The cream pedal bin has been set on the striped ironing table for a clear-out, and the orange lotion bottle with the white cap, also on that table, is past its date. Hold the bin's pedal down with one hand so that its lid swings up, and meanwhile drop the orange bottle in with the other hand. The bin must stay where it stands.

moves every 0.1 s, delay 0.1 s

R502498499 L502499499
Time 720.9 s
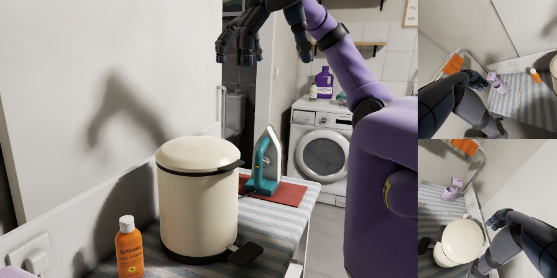C518 R519512459500600500405500469083t517489604i526592607m507592607e592502509 L524507375501600500595499532082t517511604i526408607m507408607e591494329

hold
R502499501
R501500503499501500500
R501500506498502500500
R501501509498503501500
R501502511497504501500e504506505
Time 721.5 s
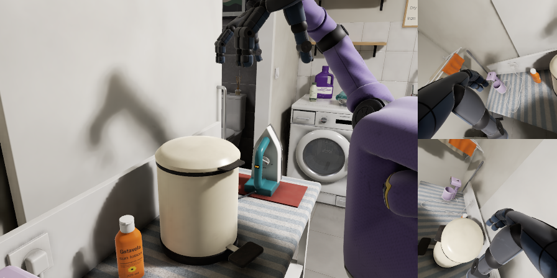C518 R519512460500600499405499470083t517489604i526592607m507592607e593503510 L524507375501600500595499532082t517511604i526408607m507408607e591494329

R501502512497504500500e505506505
R501503514496504500500e504508507
R500505516495505500500e504512509
R500507517495505500500e504513509
R500509517494505500500e503515510
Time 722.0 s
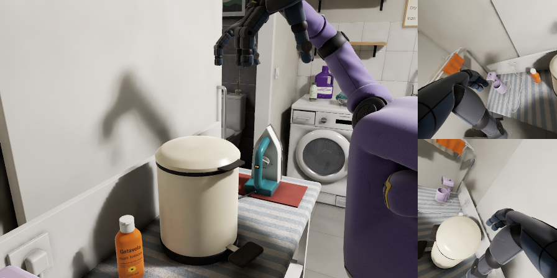C518 R518515469499600490402497479083t517489604i526592607m507592607e595508514 L524507375501600500595499532082t517511604i526408607m507408607e591494329

R499510517494506500500e503517510
R499512517493506499500e502519510
R498514516493505499500e501520510
R497515514493504499500
R496517511493504499500
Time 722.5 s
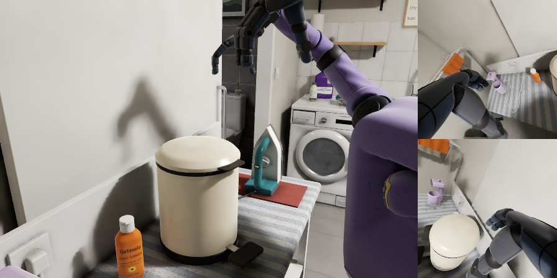C518 R516523478498597477401496489083t517489604i526592607m507592607e597519520 L524507375501600500595499532082t517511604i526408607m507408607e591494329

R495518508492504499500
R494519505492503498500e493525507
R493520501493502498500e489526506
R492520496493501498500e488526505
R491519492493500498500e486523503
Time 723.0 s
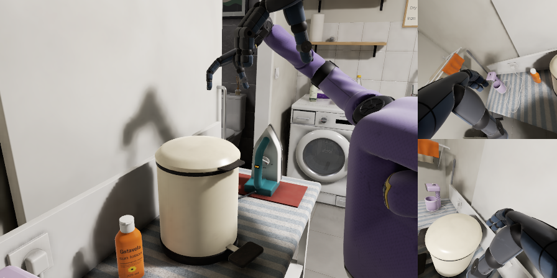C518 R512534481499593463400498496083t517489604i526592607m507592607e595532524 L524507375501600500595499532082t517511604i526408607m507408607e591494329

R491519488494499498500e483523501
R490518483495499498500e481521499
R489516479495498498500e478518497
R489513475496497498500e477516496
R490510472497496499500e476512495
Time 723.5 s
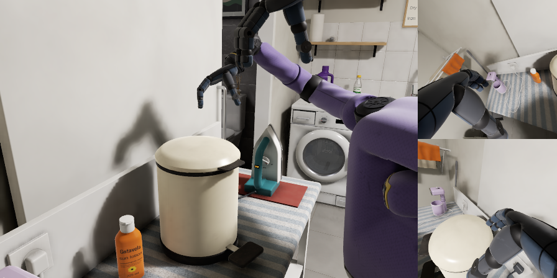C518 R506544473504588453400501493083t517489604i526592607m507592607e586543524 L524507375501600500595499532082t517511604i526408607m507408607e591494329

R491509469498496500500
R492506467500496500500
R493504466501495500500e474503489 Le498501502
R494502465502495501500e475499489
R496499463503495502500e476494487 Le499501501
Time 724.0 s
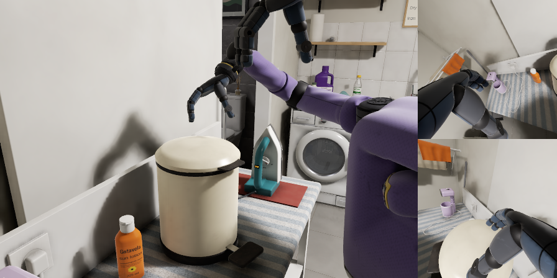C518 R500548457509587452401502485083t517489604i526592607m507592607e574548520 L524507375501600500595499532082t517511604i526408607m507408607e591494329

R497499464504496502500e478492486
R498496468505496503500e481489487 Le499501501
R499496470506496503500e483486487
R500495472506497504500e485485487
R501495474506498504500e487482487
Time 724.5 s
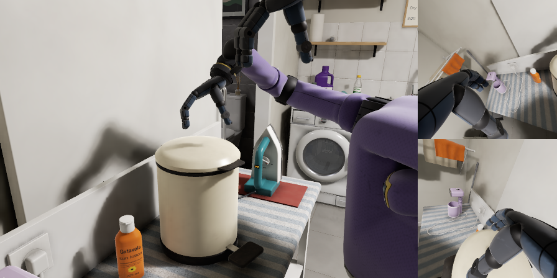C518 R498548440509591460402500478083t517489604i526592607m507592607e562542513 L524507375501600500595499532082t517511604i526408607m507408607e591494328

R502494478507498505500e490480488
R502492481508499505500e491480488
R502493483508499505500e493479488
R501493486507500505500e495480489
R501493489507501506500e497481490
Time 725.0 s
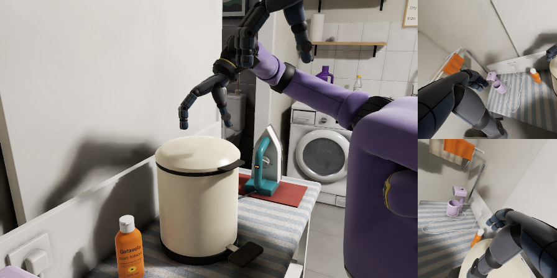C518 R498546428502597474404495474083t517489604i526592607m507592607e557532507 L524507375501600500595499532082t517511604i526408607m507408607e591494329

R501493491507501505500e499481491
R501493493506501505500e500481491
R501492495506501505500e502482493
R501493497506501505500e502484493
R501493498505502504500e503486494
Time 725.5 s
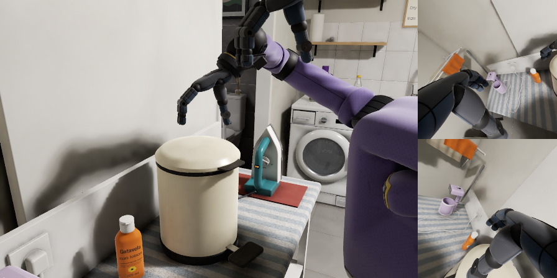C518 R497542425492599486404488475083t517489604i526592607m507592607e557521503 L524507375501600500595499532082t517511604i526408607m507408607e591494329

R501493499505502504500e503487494
R501494500504502504500e503488495
R501494501503502503500e503490496
R501495500503501503500e502492496
R500496500503501502500e501494497
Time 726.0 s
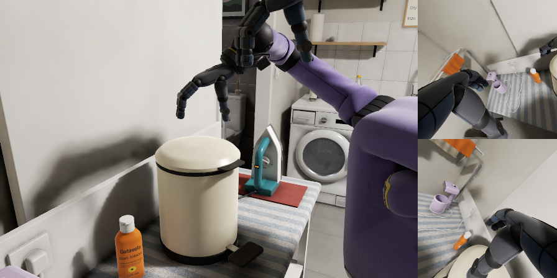C518 R497540425485599494404484478083t517489604i526592607m507592607e559514500 L524507375501600500595499532082t517511604i526408607m507408607e591494329

R501496500e501495497
R502497500501500501500
hold
hold
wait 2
R503497498
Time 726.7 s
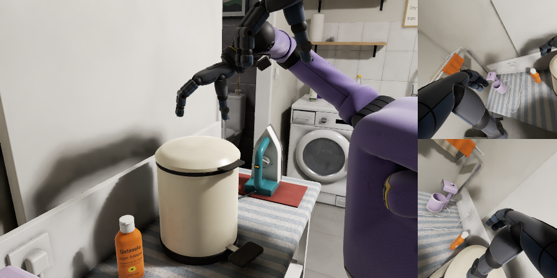C518 R496539426483598496404483477083t517489604i526592607m507592607e560513500 L524507375501600500595499532082t517511604i526408607m507408607e591495329

hold
hold
hold
R498500498500501500500t500504501i500495500m500495500 L504507501500502501500t500493501i500508500m500508500
R494502496501502499500e492500493 L506518504501505502500t500489501i500512500m500512500
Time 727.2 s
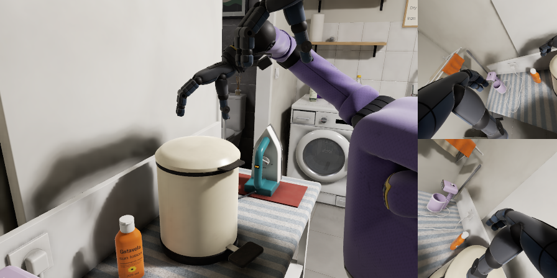C518 R497539425483598496404483478083t517489604i526592607m507592607e560512499 L524507375501600500595499531082t517511604i526408607m507408607e591495329

R489505493502504498500i500495500m500495500e486501488 L508531506501508503500t500488501i500512500m500512500
R485507491502505498500t500506501i500495500m500495500 L509540509501510504500t500487500i500512500m500512500
R481510489502505498500i500495500m500495500 L510545511501511505500t500488500i500512500m500512500
R478512488502506498500t500506501m500498500 L510546513501511505500t500487500i500512500m500512500e492514481
R477513487503506498500t500517501i500489500m500494500 L508547515501511505500t500487500i500512500m500512500e492514487
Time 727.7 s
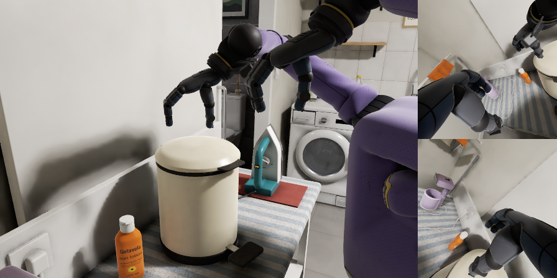C518 R488544421487599500402487485071t517497606i526583607m507583607e554512492 L528528380493600502599506515048t517492606i526428607m507428607e588499316

R477513488503506498500t500504500i500496500m500498500 L507547516501512504500t500489500i500512500m500512500e489516491
R476514489503507498500t500512500i500489500m500494500 L506546516501512504500t500499500i500503500m500501500
R476515490503507498500t500492499i500503500m500503500 L504545517501512505500t501487497i500510497m500506498
R477516492503506498500 L503545518501512505500t500497500i500503500m500503500
R477516494503506498500 L503545520501512505500e486521505
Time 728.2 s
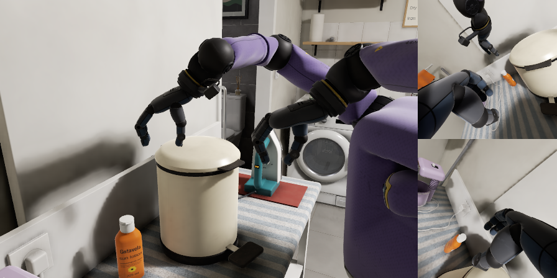C518 R474552416493599507400493497058t517505607i526578607m507578607e545511478 L529554389485599506599515493021t517478605i526441606m507440606e582508312

R477517495503507498500 L502545521501512505500t500492498i500507498m500503499
R478518496503506498500e487508471 L501544521501512505500t500501500i500501500m500500501
R479520498503506498500 L501544521500513505500i500499500m500499500e480543506
R480521499503506498500 L500544521500513505500e478559502
R482522500503505499500 L499544522501513505500e482567503
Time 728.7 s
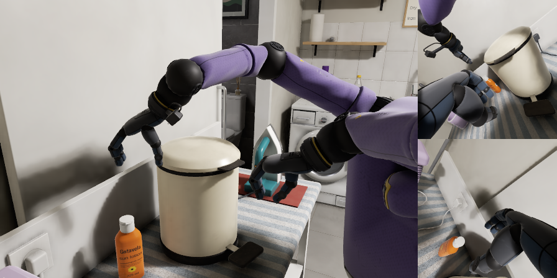C518 R461564414499599513400498509067t517499606i526582607m507582607e538515463 L530579402478597511592524470018t517477605i526443606m507443606e573523315

R485523501502504499500 L498543522501512505500e488568505
R489521501501503499500 L499542523501512505500e495568507
R493522501501502499500e490523491 L498543522501511505500e501567508
R496518500501502500500 L497538518501509505500e505558509
R499516500 L497534515501507504500e508549509
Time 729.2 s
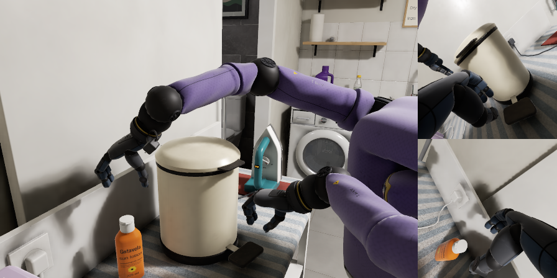C518 R454576415503599516401501515067t517499606i526582607m507582607e533524456 L528603414473595518581532451021t517478605i526442606m507442606e568559319

R501510499 L498525510501504502500e509538508
R502506499 L499516506500502501500e508527506
R502503500 L500508502e505515503
hold
hold
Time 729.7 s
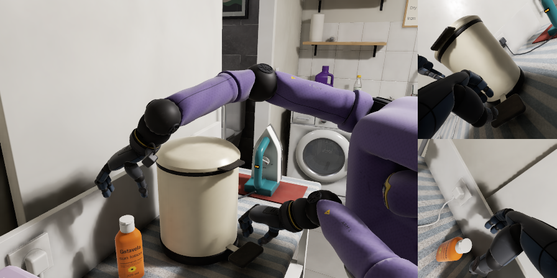C518 R453581415503599517401500516067t517499606i526582607m507582607e531528455 L526614418472594519577534447021t517478605i526442606m507442606e572577323

hold
hold
hold
L502498499
L503497499
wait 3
R501505499t500510500i500490500m500490500 L500501501t500496500i500504500m500504500
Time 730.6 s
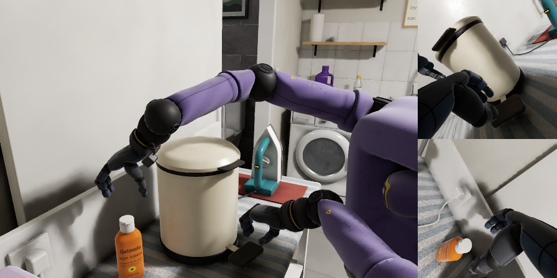C518 R453581415503599517401500516067t517499606i526582607m507582607e531528455 L527613418472594519577534447021t517478605i526442606m507442606e572577323

R501512498t500504500i500497500m500498500 L499504503e503510505
R501522497t500517500i500488499m500494500 L497508506t500496500i500504500m500504500e506516509
R502529496t500503500i500495500m500495500 L496511508t500497500i500504500m500504500
R502529496501500501500t500502500 L497512508t500497500
R502526497t500504499i500495499m500497499 L498512505t500493498i500505498m500502499
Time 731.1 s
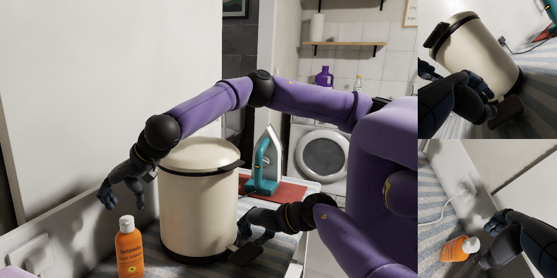C518 R453591414503599517401500516047t517511606i526573607m507573607e530532454 L525617421472594519577534447012t517474605i526446606m507446606e574582326

R502518498t501519497i500487497m500493499 L500509502501500500500t500499500i500501500m500501500
R501511499t500503500i500496500m500498500 L501505500t500493498i500506498m500503499
R501504499t500494500i500503501m500503501 Lt500502501i500499501m500499501
R502500499t499488501m500506501 Lt500495499i500504499m500501500
Rt500493500 L501499500t500504501i500497501m500497501
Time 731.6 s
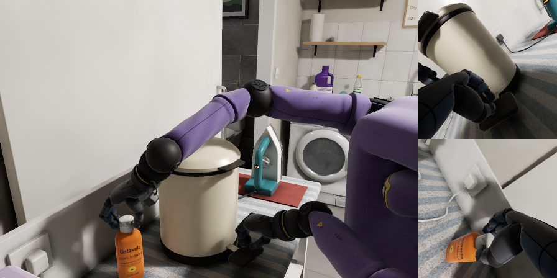C518 R453601413503598518401500516036t517516606i526568606m507568606e529537453 L524622422472594520577534447002t517468604i526451605m507451605e575585328

Rt500498500i500501500m500501500
hold
hold
hold
R502497500
hold
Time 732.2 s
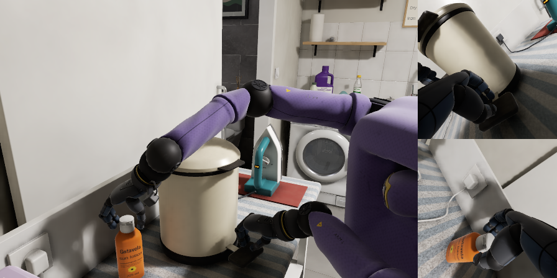C518 R453601413503598517401500516046t517510606i526571607m507571607e529537453 L524622423472594520578534447008t517472605i526448606m507448606e575585328

hold
hold
R502499499500499500500t500512500i500488500m500488500
hold
Rt500512500i500488500m500488500
Rt500500499m500502500
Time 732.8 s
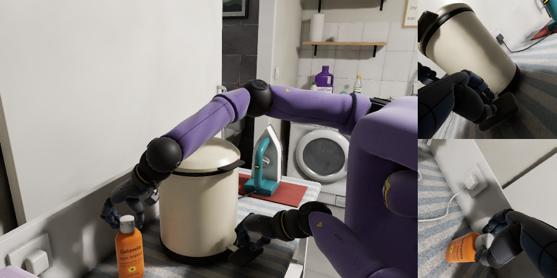C518 R453600413502598517401500515030t517517606i526563607m507563607e529537453 L524622423472594520578534447008t517472605i526448606m507448606e575585328

Rt500506499i500495498m500497499
Rt502521494i500485494m500492497
Rt503535487i500476489m500487495
R502497499t504537484i500475488m500486495
R503489499t503537484i500473487m500485495
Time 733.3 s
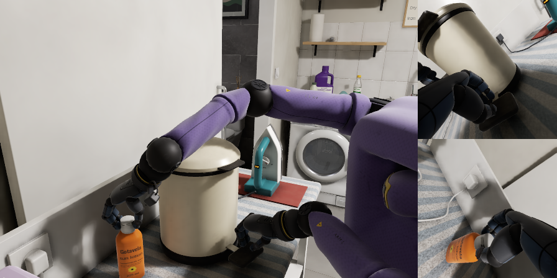C518 R453601413503598517401500515024t518520605i526560606m507560606e529537453 L524622423472594520578534447008t517472605i526448606m507448606e575585328

R503478499t502534486i500475488
R506464499 L502498499
R509454499501500501500t501529489i500479491m500488496e507476503
R512448499502500502500t501530489e508473503
R515448498502499503500e508474504
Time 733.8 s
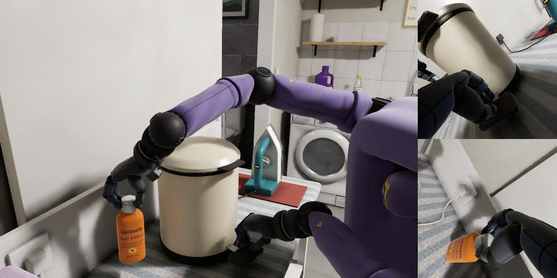C518 R455585413501598518401499515024t518520606i526559606m507559607e531530455 L524622423472594520578534447008t517472605i526448606m507448606e575585328

R517448498502499503500t500528489i500480491m500489496e510474505 L501502500
R519450497503499503500t500527490e511476503 L502506500
R519450497503499503500i500481492e511477501 L501507499
R519450497503500503500e512478501 L501508499e505510501
R519450497502500504500e512478500 L501510499e507513502
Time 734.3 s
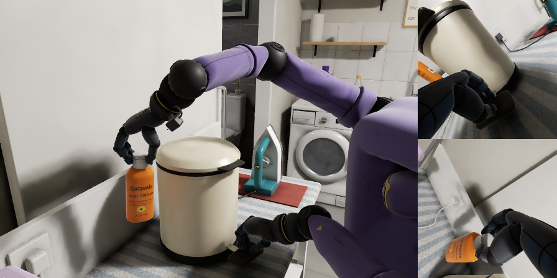C518 R463560412496597522401493513024t518520605i526559607m507559607e537515459 L524624423472594520577534447008t517471605i526448606m507448606e575586329

R519452496502499503500t499527491e512480498 L501513499t499502501e507513502
R516456497503499502500e511483497 L500516498t500504502e506511502
R513461498502499502500e510485496 L499518498t500507503
R509471499501500502500 L499518499t500509504
R506480500501500501500 L499518499t499512504
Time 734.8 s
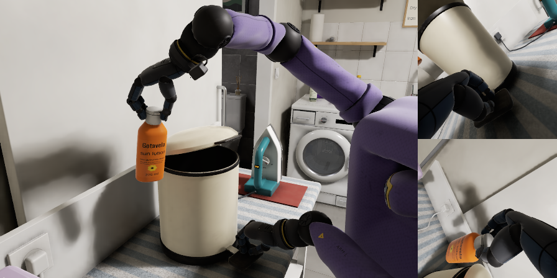C518 R473534410490596526402486511024t518520606i526559607m507559607e544504459 L524627423472594521577535447001t517464603i526448606m507448606e578590329

R503489501501500501500 L499517499t499514504
L499515499t499515504
L500512499t499516504
Lt499517504
Lt499517503
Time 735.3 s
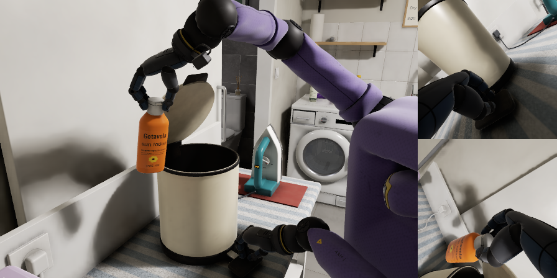C518 R473531411489596527402485511024t518519606i526559607m507559607e545502458 L524631423472594521577535447003t517467605i526448606m507448606e579592330

Lt499517503
R502497499
Lt499516502
R505496502t499529489i500479491
R511493507502500500500 Lt498515501
R520490517504501499500 Lt498515501
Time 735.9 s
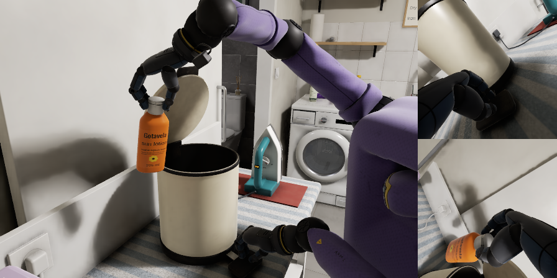C518 R474531411489596527402485511024t518520606i526559607m507559607e546502459 L524631423472594521577535447007t517471606i526448606m507448606e579592330

R528490526505501499500
R532495533505500498500e516494533
R533505536505500497500e516499537
R529517535504500497500e511507537
R521529530502499497500e506514535 L501506497
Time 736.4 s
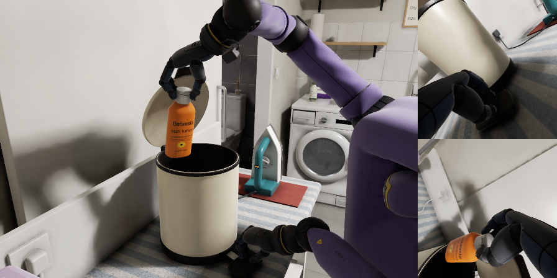C518 R488529426491593535401487510024t517520605i526559607m507559607e553500475 L524631423472594521577535447009t516473605i526448606m507448606e579592330

R515539524500499497500 Lt499512502
R510544519498499497500e495530528
R505547515497499498500 Lt499511502
R501548512497498498500
R500548509496498498500 Lt499511502
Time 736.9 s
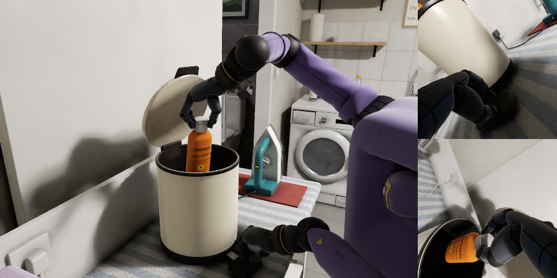C518 R495551440495594534401491508024t517520605i526559607m507559607e553512492 L524631423472594521577535447010t517473606i526448606m507448606e579592330

R499549508496499498500 Lt499510502
R498546506496499498500e494530512
R497541505496498498500e496526510
R497533504496499499500
R498523503497499499500 Lt499510501
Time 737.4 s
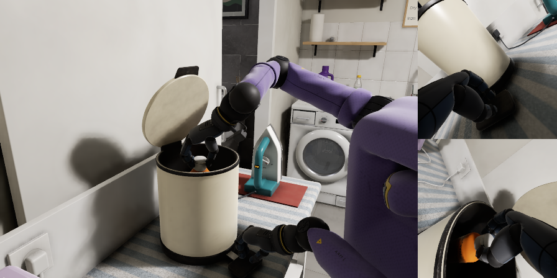C518 R493578444497596526400496506024t517520605i526559607m507559607e551527499 L524631423472594521577535447009t517473606i526448606m507448606e579592330

R500513501t499516496i500489496m500494498 Lt499509501
R501504500t501500500i500500499m500500499
Rt500498500i500502500m500502500
Rt500496500i500504500m500504500
Rt499491499i500510500m500510500 Lt499509502
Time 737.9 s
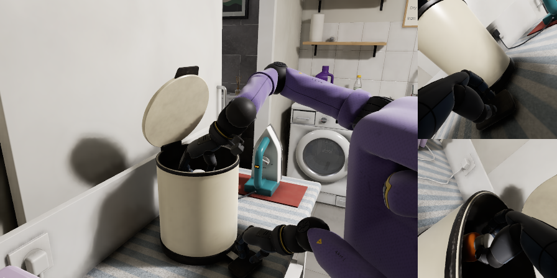C518 R492585445498597524400497505028t518517606i526561606m507561606e551531501 L524631423472594521577535447009t517473606i526448606m507448606e579592330

Rt499489500i500511500m500511500
Rt499493500m500508500 Lt499508501
Rt500497500i500503500 Lt499508501
Rm500501500
hold
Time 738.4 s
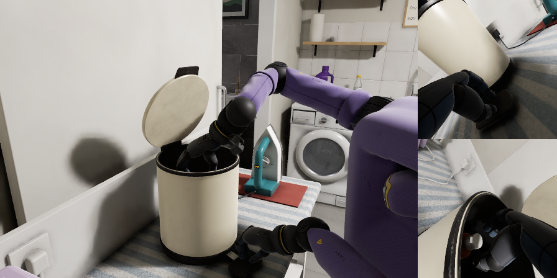C518 R492585445498597524400497505049t517508605i526572607m507572607e551531501 L524631423472594520577535447009t517472606i526448606m507448606e579592330

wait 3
Lt499507501
R500499499
hold
Lt499507502
Lt499506502
R501499500
R501497500t500495500i500506500m500506500
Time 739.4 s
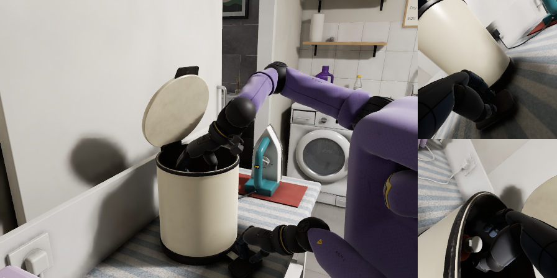C518 R492585445498597524400497505049t517508605i526572607m507572607e550531501 L524631423472594520577535447008t517472606i526448606m507448606e579592330

R501489499
R502478497499499500500
R505465491499498499500
R508456485499496499500t500499500
R514456475499495499500
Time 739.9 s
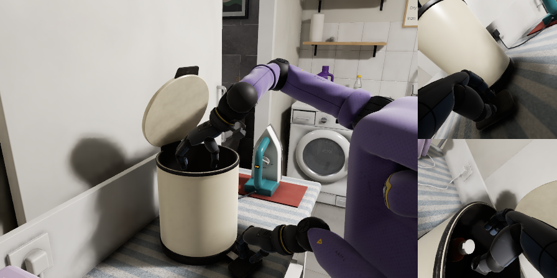C518 R493574442498597523400498503059t517503605i526578607m507578607e551528500 L524631423472594520577535447008t517472606i526448606m507448606e579592330

R520461468499495499500
R525468463500495499500 Lt500506501
R528474461500496499500e495475476
R530477459500497500500e495474472 L500502498
R530479460500497500500e496476470 L501498498
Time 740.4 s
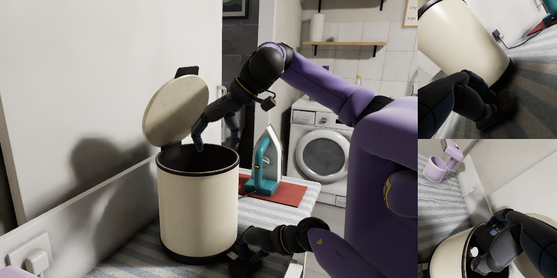C518 R505556424498598521400499494060t517503605i526578607m507578607e550517491 L524631423472594520577534447008t517471606i526448606m507448606e579592330

R528481463500497500500e497478470 L501494498
R524482467500497500500 L501491498
R519485475 L501490499t499502500
R513490484500499500500 L502491500t499500499
R506494492500499500500 L501491500t499499499
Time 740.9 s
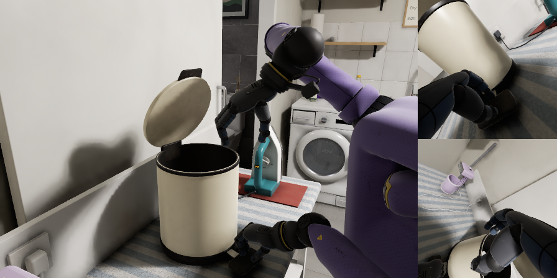C518 R517547407497598521401499489060t517503605i526578607m507578607e548506477 L524628422472594520578534447013t517477607i526448606m507448606e578591329

L501491500t500498499
L501493500t500497499
L501493499t500497500
R502499499 L502492499t500497500
L502491499t500506500i500492500m500492500
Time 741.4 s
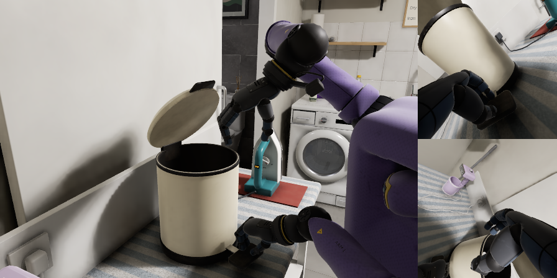C518 R518547406497598521401499488060t517503605i526578607m507578607e548505475 L524624422472594520578534447010t516473606i526448606m507448606e577589329

L503487498t500509500i500490500m500490500
L504482494
L507476488e494488485
L510472482
L512473477
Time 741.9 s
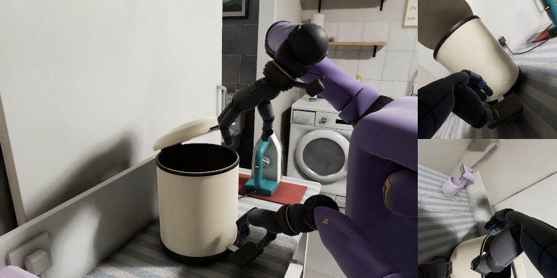C518 R518547406497598521401499488060t517503605i526578607m507578607e548505475 L526615419472594520577535447027t516481606i526438606m507438606e575586325

L514477475
L512483479
L508489486
L504494493
hold
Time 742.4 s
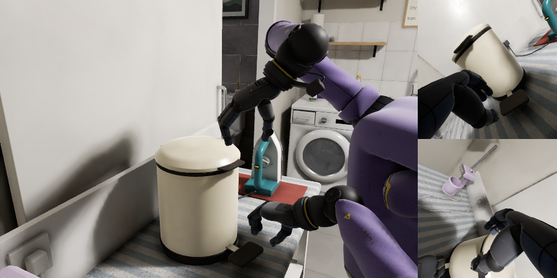C518 R518547406497598521401499488060t517503605i526578607m507578607e548505475 L531606409472594520577535447028t516482606i526438606m507438606e575583314

hold
hold
hold
hold
hold
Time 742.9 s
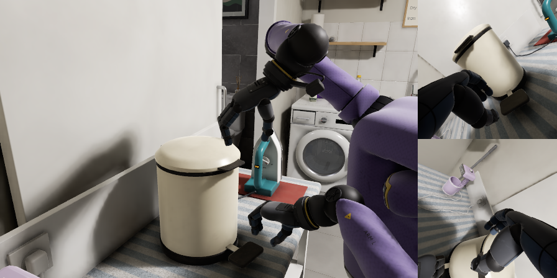C518 R518547406497598521401499488060t517503605i526578607m507578607e548505475 L531606409472594520578534447028t516482606i526438606m507438606e575582313

hold
hold
hold
hold
hold
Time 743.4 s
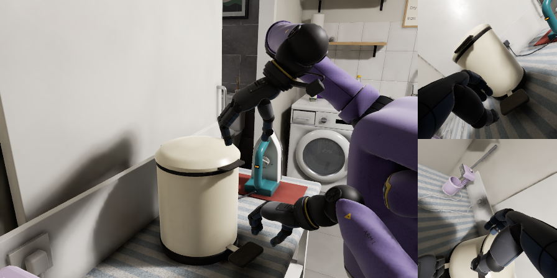C518 R518547406497598521401499488060t517503605i526578607m507578607e548505475 L531606409472594520578534447028t516482606i526438606m507438606e575582313

done
